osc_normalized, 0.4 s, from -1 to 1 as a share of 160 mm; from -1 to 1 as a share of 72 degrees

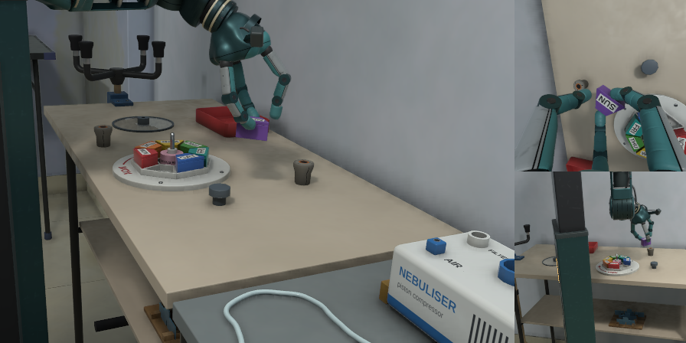R 263 304 124, 31 14 -94, -83 -45 -34, 36, tips 0 -25 153, 23 13 154, -24 14 154. Base. Camera 817 -460 338, -56 77 -31, 80 60 5

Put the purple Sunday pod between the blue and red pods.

[-0.571, -0.331, -0.020, -0.009, -0.005, -0.032, 0.72, 0.000, 0.000, 0.000, 0.000, 0.000, 0.000, 0.016, -0.010, -0.007, 0.000, 0.000, 0.000]
